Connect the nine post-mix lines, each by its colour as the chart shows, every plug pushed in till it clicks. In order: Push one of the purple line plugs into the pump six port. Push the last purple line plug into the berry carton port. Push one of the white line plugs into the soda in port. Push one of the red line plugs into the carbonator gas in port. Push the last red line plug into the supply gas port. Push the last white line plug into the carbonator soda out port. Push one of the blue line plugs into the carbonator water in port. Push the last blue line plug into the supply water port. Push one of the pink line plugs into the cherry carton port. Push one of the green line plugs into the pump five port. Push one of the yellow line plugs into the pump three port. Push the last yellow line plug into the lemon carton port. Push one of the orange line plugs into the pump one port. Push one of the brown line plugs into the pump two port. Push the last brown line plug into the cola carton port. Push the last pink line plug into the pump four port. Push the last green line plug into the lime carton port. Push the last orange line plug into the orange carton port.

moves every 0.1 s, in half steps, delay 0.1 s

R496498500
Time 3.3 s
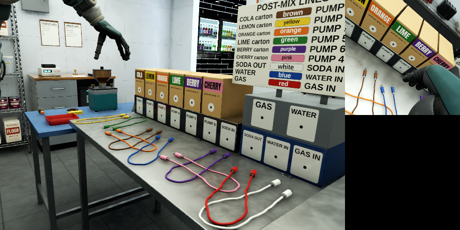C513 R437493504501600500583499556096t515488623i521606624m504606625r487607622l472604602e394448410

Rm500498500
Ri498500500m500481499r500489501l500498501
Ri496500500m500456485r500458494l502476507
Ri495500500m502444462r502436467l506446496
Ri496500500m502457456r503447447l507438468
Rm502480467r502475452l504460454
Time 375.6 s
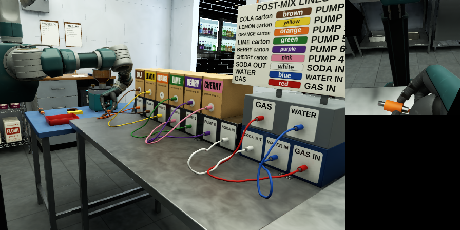C513 R422559555521577440406500466004t516533624i516560626m506545563r490542556l478542551e441495521

R531480488500472500500
R531480490500472500500
R534480492500472500500e496482500
R536480492500472500500e492474505
R536482494500470500500e488466505
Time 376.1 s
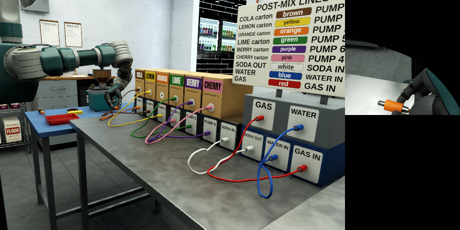C513 R432554552535578448417500444004t516533624i516559626m506545563r490542556l478542551e441491520

R538482495500470500500e486464507
R538484499500470500500e486468505
R540484501500468500500e488474503
R538484503500466500500e492480501
R539484507500466500500t502512496r500501500e494482498
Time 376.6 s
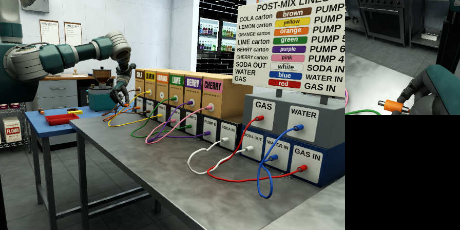C513 R443550552548578460436500423004t516533624i516559626m506545563r490542556l478542551e439482521

R539484509500466500500
R539482511500466500500
R539482515502464502500
R539482517502464502500
R538482521500462500500
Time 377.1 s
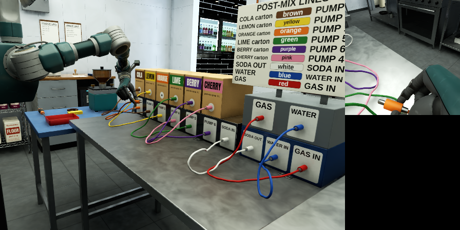C513 R455546556557579477463500407004t517533624i516559626m506545563r490543556l478542551e438477520

R538482525500462500500
R534484528500462500500t500514496i502487496
R534484530500460500500
R532486532500460500500t500517495i503484495
R530490534502460502500t500514496i503486495
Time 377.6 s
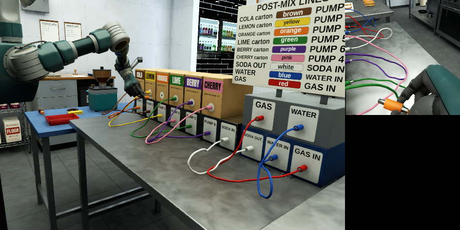C513 R465541564561579498497499400004t517533624i516559626m506545563r490543556l478542551e437473518

R527494536502460502500t500516495i503484494
R525494536500460500500t500513496i502486495
R521498539500462500500t500516494i502484494e510508493
R517502541500462500500t500519493i502482493e515518491
R515506541500462502500t501522492i503479492e519524489
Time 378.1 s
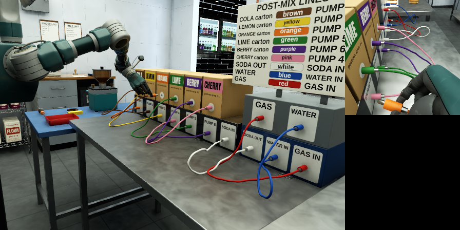C513 R472540574557580519532500405004t517533624i516559626m506545563r490543556l478542551e438471516

R513504539500464500500t501524491i504477490e517520489
R510504533502470500500t502526490i505475489e513516491
R506502528502476500500e510512493
R503502518500484500500t500519493i503482493e508512495
Rt499512496i502488496
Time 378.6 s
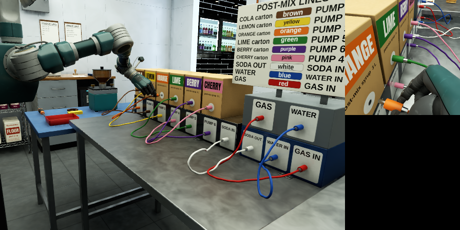C513 R476542583550580533555500417003t517534624i516559626m506545563r490543556l478542551e442476514

hold
hold
hold
hold
R500498502498500504500
R502498506495498510500
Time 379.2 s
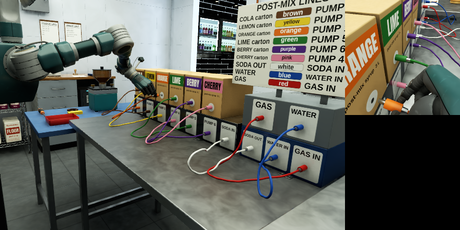C513 R476542584549580534558500418004t517533624i516559626m506545563r490543556l478542551e443476513

R502498506493498511500
R502498506495500508500
R502498506
R504498506498500502500
R506498504
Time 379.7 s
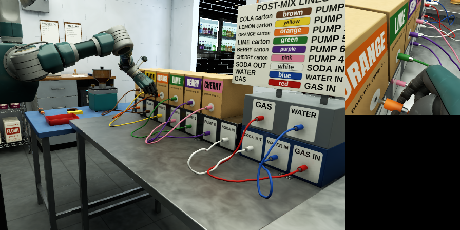C513 R477542586543585531558501418004t517533624i516559626m506545563r490543556l478542551e442477514

R506498504
R504500504
R502500504
hold
Rt500514495i502486495
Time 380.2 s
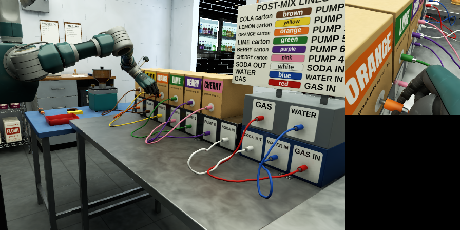C513 R479542587543585531558500419004t516533624i516559626m506545563r490543556l478542551e442478515

Rt501516495i503484494
Rt501519494i503482493
R500498502t502525490i505476489
R502498502t504537482i507465481m500500501
R506498504t505542476i509460475
R509498507500502500500i509460475
R507498512500506500500
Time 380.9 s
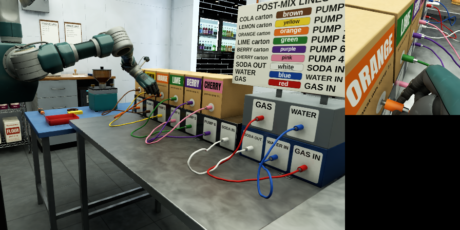C513 R480542587543585531558500418002t515534624i516559626m506545563r490543556l478542551e442478515

R505498512500508498500i509459474m500500499
R505498514502506498500
R507498514502506498500t508538479i510456473
R507498516502506500500
R507500514t509535481i511454472
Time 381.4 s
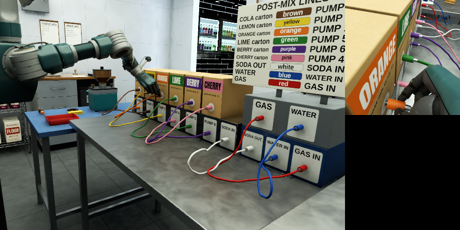C513 R481542589545585528552500415000t513539622i515563626m506545562r490543556l478542551e440481519

hold
hold
hold
R500498504500500498500t506527487i507462481
R496498500t502510497i502486496
Rt500499500i500501500
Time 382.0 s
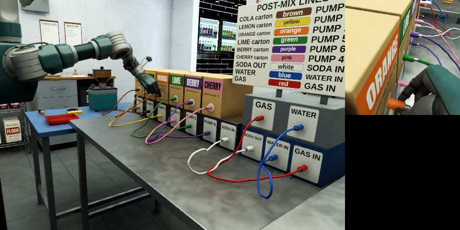C513 R481542590545585527551500414000t514539622i515563626m506545562r490543556l478542551e439482521

R494496500i500502500
R481484491t500499500i500502500
R462470477t500498500i500501500
R441462460502500498500t500493500i499504499m500500502r500499501l500499501
R430464449t501491501i500503499r500500503l501498503
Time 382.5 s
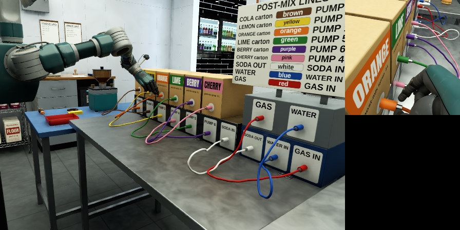C513 R477538587545585528551500414004t513536623i515566627m506545562r490543556l478542551e440478518

R422472443502500496500t501492501i500501499m500500505r500498506l500498505
R418478442502500496500m500499508r500499503
R414480442502500496500r500497504e492454476
R414482440502500496500t501499501i500499500m500500504r500498504l501500502e481446483
R414482440502500496500m500500502l501500502e471440488
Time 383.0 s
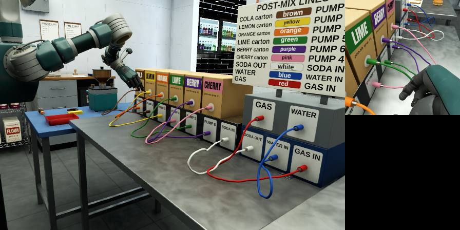C513 R456531572548582530552501415014t514527624i515568625m507544571r490540562l478539556e441467509

R416482440500502496500m500500502e467444490
R422484445500502496500r500501501l500500502e472458494
R431486453m500500502r500501501e482472495
R445488464
R460492473500502500500
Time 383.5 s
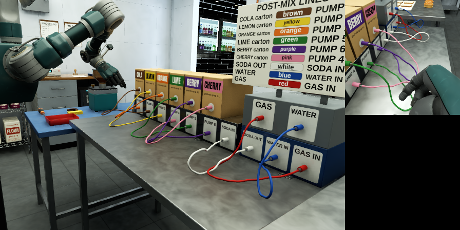C513 R437527558551580531552500415014t515527625i515568626m507544573r490540565l479539559e435454505

R475496486
hold
hold
hold
hold
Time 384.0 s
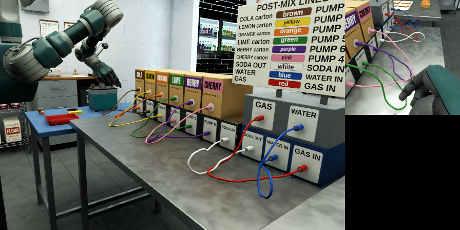C513 R433527556551580531551500414014t515527625i515568626m507544574r490540566l479539559e434452505

hold
R498500498
hold
hold
R496500500
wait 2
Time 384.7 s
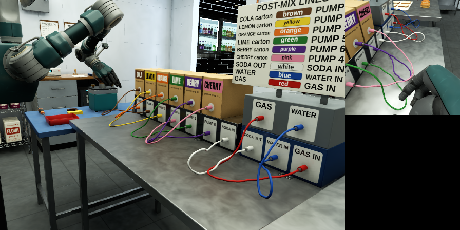C513 R433527556551580531551500414014t515527625i515568626m507544574r490540566l479539559e434452505

hold
hold
hold
hold
hold
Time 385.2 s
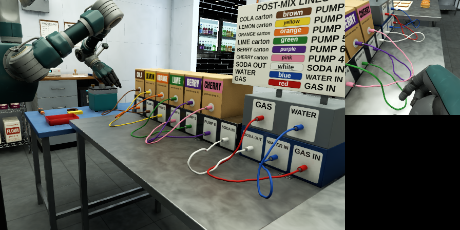C513 R433527556551580531551500414014t515527625i515568626m507544574r490540566l479539559e434452505

done
